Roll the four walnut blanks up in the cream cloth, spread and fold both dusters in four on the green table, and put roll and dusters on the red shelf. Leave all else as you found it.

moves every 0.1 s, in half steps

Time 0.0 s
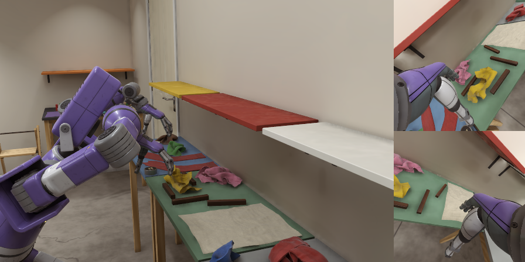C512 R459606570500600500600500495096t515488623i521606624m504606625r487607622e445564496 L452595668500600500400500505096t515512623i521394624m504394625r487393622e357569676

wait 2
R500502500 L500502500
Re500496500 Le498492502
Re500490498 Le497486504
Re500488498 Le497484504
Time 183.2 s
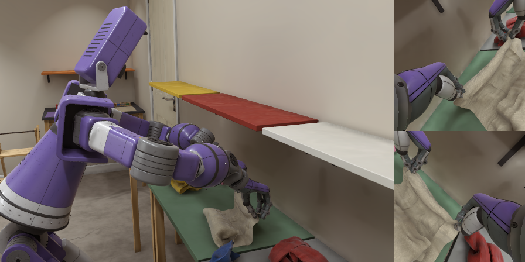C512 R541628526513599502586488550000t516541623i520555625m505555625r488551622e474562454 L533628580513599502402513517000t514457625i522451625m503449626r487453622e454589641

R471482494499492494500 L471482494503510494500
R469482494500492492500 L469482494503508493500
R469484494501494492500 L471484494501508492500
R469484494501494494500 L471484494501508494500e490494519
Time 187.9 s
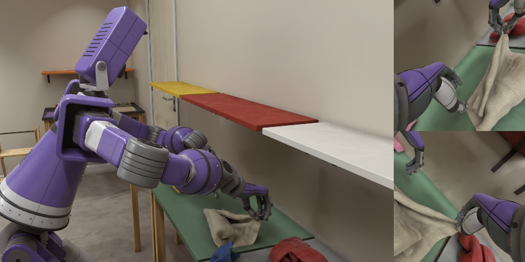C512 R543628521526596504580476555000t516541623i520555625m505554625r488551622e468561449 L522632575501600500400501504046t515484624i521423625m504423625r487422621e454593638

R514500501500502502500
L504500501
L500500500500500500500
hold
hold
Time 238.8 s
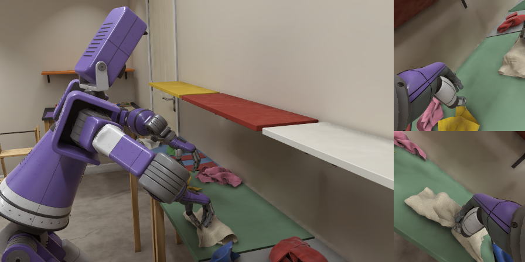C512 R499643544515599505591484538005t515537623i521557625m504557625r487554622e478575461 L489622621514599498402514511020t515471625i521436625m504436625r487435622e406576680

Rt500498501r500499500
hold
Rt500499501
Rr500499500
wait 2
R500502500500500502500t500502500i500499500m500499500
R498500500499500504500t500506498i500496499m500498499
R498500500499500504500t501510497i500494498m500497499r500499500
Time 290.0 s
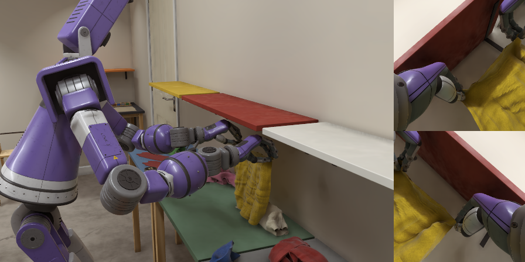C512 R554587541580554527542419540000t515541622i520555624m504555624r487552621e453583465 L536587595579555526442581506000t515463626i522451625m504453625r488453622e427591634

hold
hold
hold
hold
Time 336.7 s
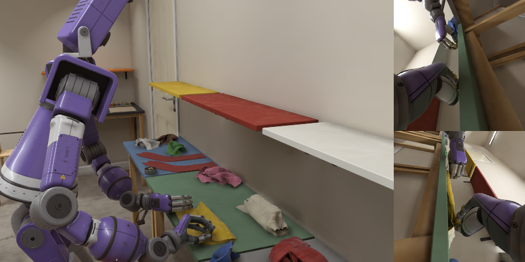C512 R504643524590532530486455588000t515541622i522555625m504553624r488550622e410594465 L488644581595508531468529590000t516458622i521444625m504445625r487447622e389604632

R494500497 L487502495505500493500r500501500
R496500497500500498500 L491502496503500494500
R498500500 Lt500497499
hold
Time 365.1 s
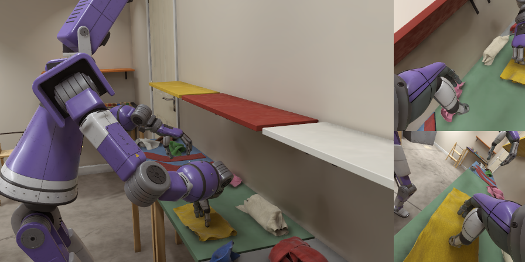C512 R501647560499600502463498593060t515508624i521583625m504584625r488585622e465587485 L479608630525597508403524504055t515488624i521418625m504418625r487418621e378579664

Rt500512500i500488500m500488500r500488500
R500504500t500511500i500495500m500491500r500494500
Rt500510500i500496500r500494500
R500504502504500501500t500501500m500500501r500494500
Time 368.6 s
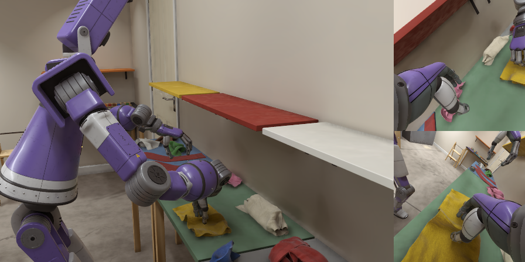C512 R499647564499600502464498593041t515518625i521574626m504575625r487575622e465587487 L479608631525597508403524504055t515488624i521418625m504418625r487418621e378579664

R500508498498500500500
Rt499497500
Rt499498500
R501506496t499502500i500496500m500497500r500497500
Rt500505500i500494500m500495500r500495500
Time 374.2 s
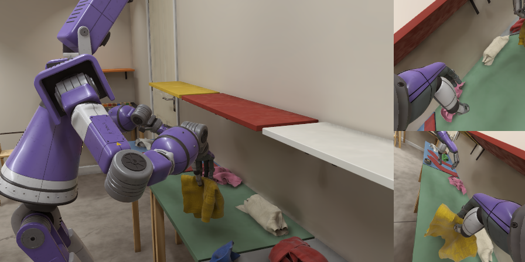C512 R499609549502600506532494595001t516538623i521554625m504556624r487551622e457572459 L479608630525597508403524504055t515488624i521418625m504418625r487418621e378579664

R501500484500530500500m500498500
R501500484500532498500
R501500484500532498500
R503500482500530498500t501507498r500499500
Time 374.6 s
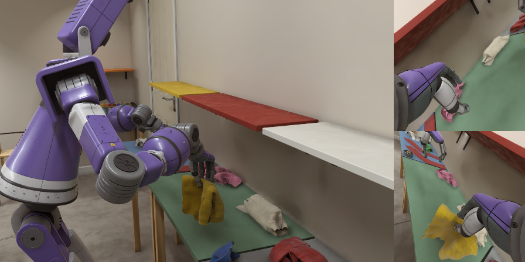C512 R500609545504600505552493585001t515538623i521554625m504556625r487551622e453572456 L479608630525597508403524504055t515488624i521418625m504418625r487418621e378579664

R503500482500530500500
R501500482500530500500
R501502484500532498500m500498499
R501500484500532498500
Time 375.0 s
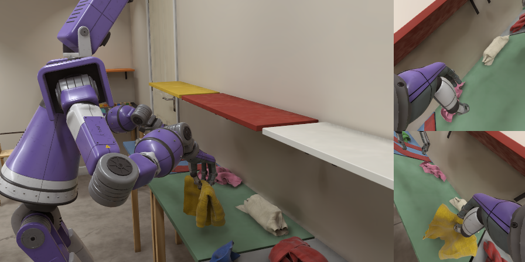C512 R500609542506600505570492571001t515538623i521554625m504556625r487550622e450573454 L479608630525597508403524504055t515488624i521418625m504418625r487418621e378579664

R501500484500530500500
R503500484500530500500
R503502486500526498500
R500500490498518498500
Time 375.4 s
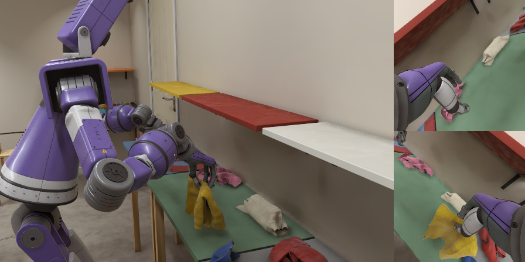C512 R501609538508600504584492554001t515538623i521554625m504555625r487550622e447576455 L479608631525597508403524504055t515488624i521418625m504418625r487418621e378579664

R499500494498510500500
hold
hold
hold
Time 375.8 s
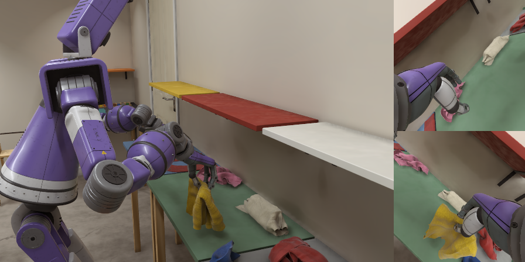C512 R501609537508600503586492550001t515538623i521554625m504555625r487550622e446577456 L479608630525597508403524504055t515488624i521418625m504418625r487418621e378579664

hold
hold
hold
hold
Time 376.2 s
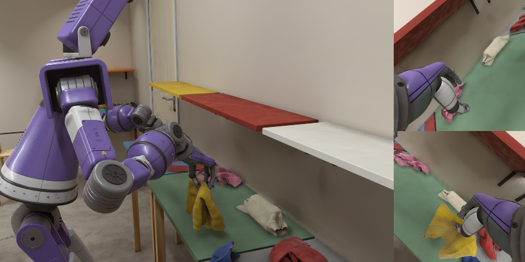C512 R501609537508600503586492550001t515538623i521554625m504555625r487550622e446577456 L479608630525597508403524504055t515488624i521418625m504418625r487418621e378579664

hold
R494500499497500506500
R485500495493500513500
R477502492490502521500
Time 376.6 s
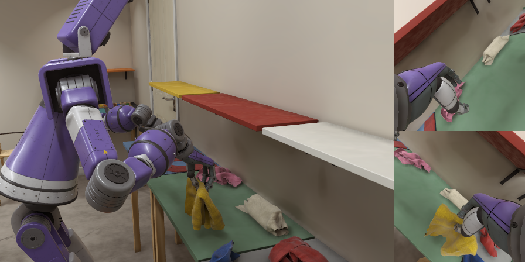C512 R499609537504600501586497551001t515538623i521554625m504555625r487550622e447577456 L479608630525597508403524504055t515488624i521418625m504418625r487418621e378579664

R472502489489502524500e522490504
R468502488487502526500
R466502487487504528500
R465506489487504528500
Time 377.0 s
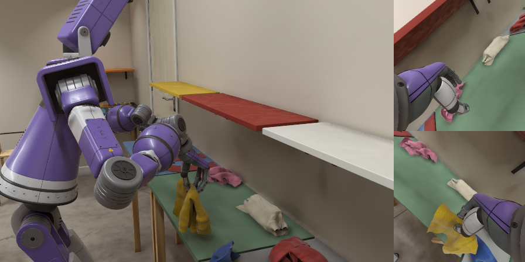C512 R491610534483598491586520547001t515538623i521554625m504555625r487550622e452576458 L479608630525597508403524504055t515488624i521418625m504418625r487418621e378579664

R468508488487504524500
R466510485487504524500
R464512485490504522500
R468518488490504519500
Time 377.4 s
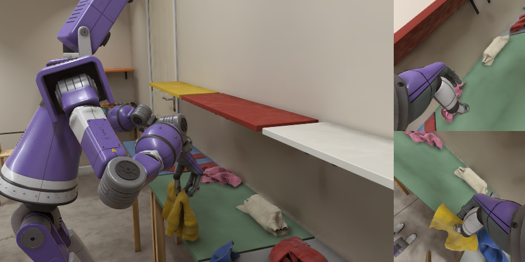C512 R483612530466593484582538543001t515538623i521554625m504555625r487550622e454576459 L479608630525597508403524504055t515488624i521418625m504418625r487418621e378579664

R470522488491504515500
R475528491494502511500
R481534492496502509500
R489538494499504504500
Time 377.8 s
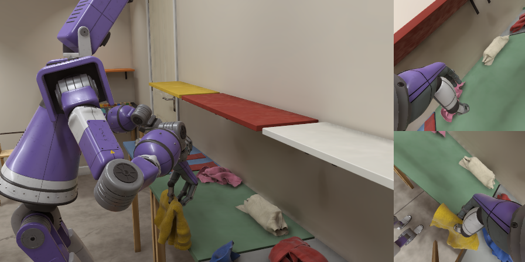C512 R478618529459589481580546539001t515538623i521554625m504555625r487550622e452578459 L479608630525597508403524504055t515488624i521418625m504418625r487418621e378579664

R494540497500504500500
R502540498500504498500
R508540501501504496500
R514538503503502493500
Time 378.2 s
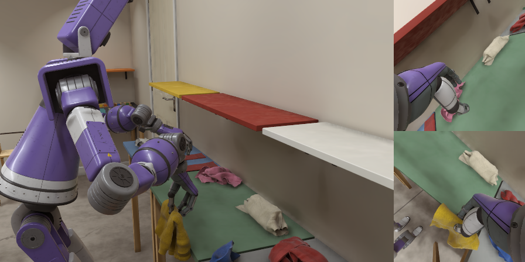C512 R479627528460590482582544537001t515538623i521554625m504555625r487550622e448579459 L479608631525597508403524504055t515488624i521418625m504418625r487418621e378579664

R519534506504502491500
R525530507504502489500
R529530508504502489500
R531526510506502489500
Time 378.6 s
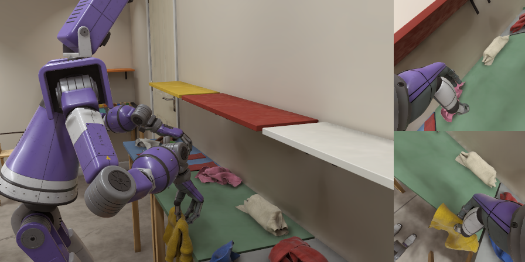C512 R485634530466593486585536537001t515538623i521554625m504555625r487550622e446582460 L479608631525597508403524504055t515488624i521418625m504418625r487418621e378579664

R533522510507502487500
R535520511505500487500
R537518511505500487500
R539514511505502487500
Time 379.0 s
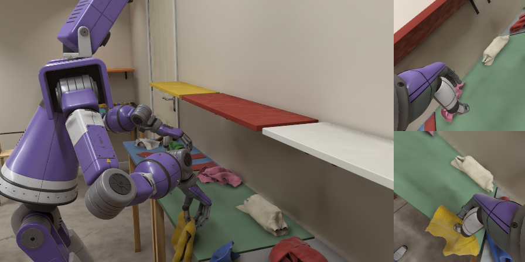C512 R492638533475596490588527538001t515538623i521554625m504555625r487550622e446584462 L479608631525597508403524504055t515488624i521418625m504418625r487418621e378579664

R539512511507502487500
R539512511507502487500
R539512511505500487500
R540512514504500489500
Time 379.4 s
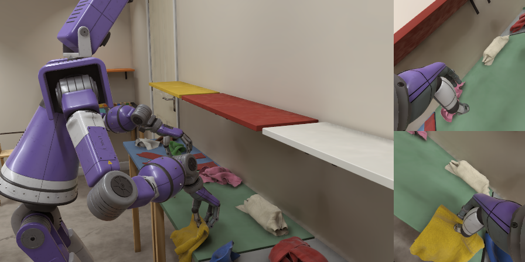C512 R501641535484598493591518538001t515538623i521554625m504555625r487550622e446586464 L479608630525597508403524504055t515488624i521418625m504418625r487418621e378579664

R540512514504500489500
R541510512504502491500
R541510512504502491500
R540508514503500493500
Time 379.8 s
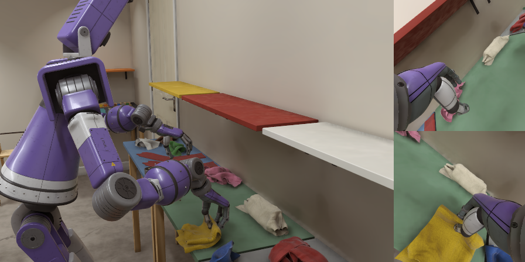C512 R510643538490599496592511538001t515538623i521554625m504555625r487550622e448588469 L479608630525597508403524504055t515488624i521418625m504418625r487418621e378579664

R540508514503500493500
R541508512503500493500
R541510512503500493500
R540512514503500493500
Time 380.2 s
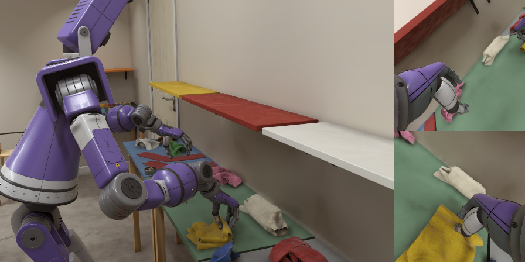C512 R517645541494600498592506538001t515539623i521554625m504555625r487550622e451590473 L479608630525597508403524504055t515488624i521418625m504418625r487418621e378579664

R536514513501500492500
R531512510501500492500
R521510506
R512506502
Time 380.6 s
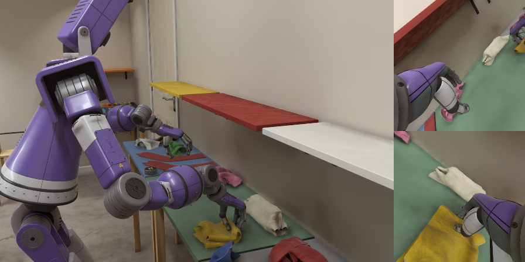C512 R524647543499600500592501538001t515539623i521554625m504555625r487550622e453592477 L479608630525597508403524504055t515488624i521418625m504418625r487418621e378579664

R504502501502500498500
hold
hold
hold
Rt500499500i500502500m500505500r499508501
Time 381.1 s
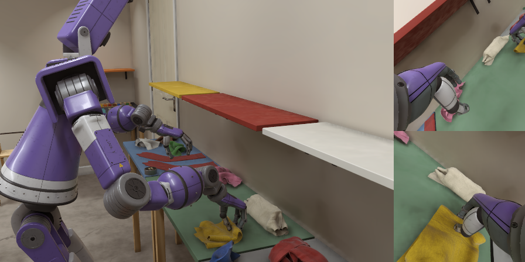C512 R525647543499600501592500538001t516539623i521554625m504555625r487550622e452592477 L479608630525597508403524504055t515488624i521418625m504418625r487418621e378579664

Rt500484502i500517502m500513501r499521501
Rt499474502i500522501m500524501r499531501
Rt499474501r501522499
Rt500478500i500514499m500513500
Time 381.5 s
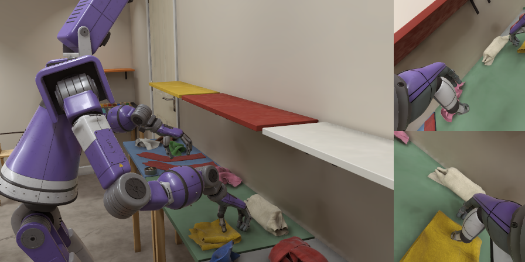C512 R525647543499600501592500538046t515516624i521576626m504579626r487580623e453592477 L479608631525597508403524504055t515488624i521418625m504418625r487418621e378579664

Rt500485498r501504498
Rt500490499
Rt500495499
Rt500499500
Rt500501501
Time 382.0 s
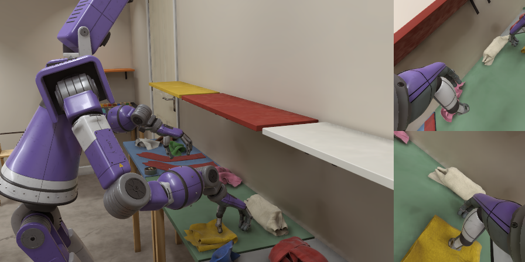C512 R525647543499600500592500538062t515504623i521582626m504582626r487583621e452592477 L479608630525597508403524504055t515488624i521418625m504418625r487418621e378579664

Rt500503501
Rt500504501
Rt500505500
Rt500505500
Rt500506500
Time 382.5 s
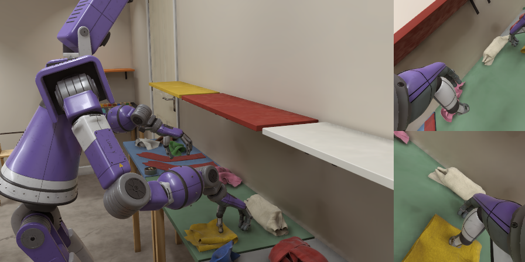C512 R524647543499600500592501538059t515508624i521582626m504582626r487583621e452592477 L479608630525597508403524504055t515488624i521418625m504418625r487418621e378579664

hold
Rt500505500
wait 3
Rt501502500
R500500500
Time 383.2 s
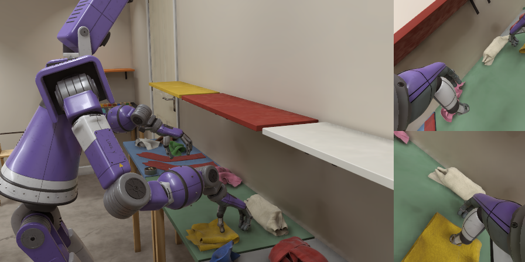C512 R525647543499600500592501538054t515513624i521582626m504582626r487583621e453592477 L479608630525597508403524504055t515488624i521418625m504418625r487418621e378579664

R500496500
R500490500
R502482502t500499500
R502476502
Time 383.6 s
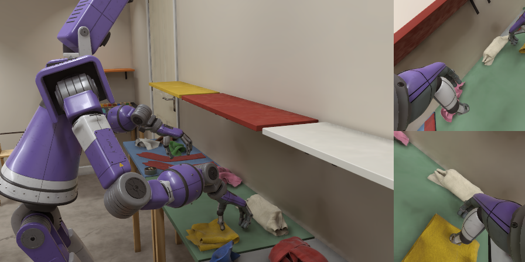C512 R525645543499600500592500538053t516514624i521582626m504582626r487583621e453591477 L479608630525597508403524504055t515488624i521418625m504418625r487418621e378579664

R500468500
R498464500
R495460505500498498500t500499500e510486488
R488458510501496496500
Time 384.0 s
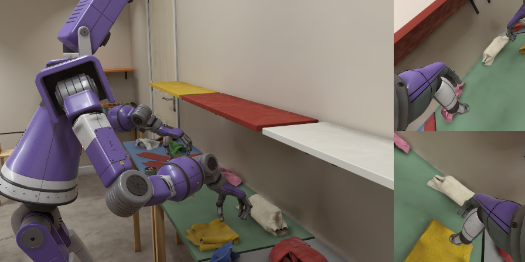C512 R524638543500600501592500539054t515513624i521582626m504582626r487583621e454589475 L479608630525597508403524504055t515488624i521418625m504418625r487418621e378579664

R481456515501492496500
R476458518501490494500
R471456523501488492500
R466456528502486490500
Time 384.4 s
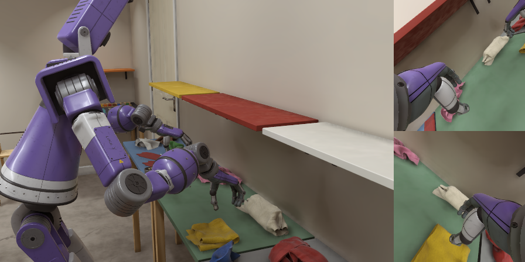C512 R519627548506600502589494546055t515512624i521582626m504582626r487583621e454588472 L479608630525597508403524504055t515488624i521418625m504418625r487418621e378579664

R464456530502486490500
R464458528502486490500
R471466523501488492500
R479476516503492496500
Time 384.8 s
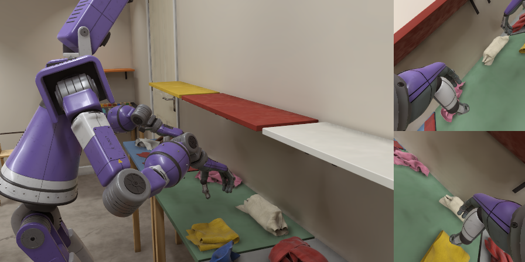C512 R512619554512599504583488554055t515512624i521582626m504582626r488583621e454587471 L479608630525597508403524504055t515488624i521418625m504418625r487418621e378579664

R488488508502496498500
R495496503
hold
hold
L506506511500496502500t500495500i500505500m500505500r500505500
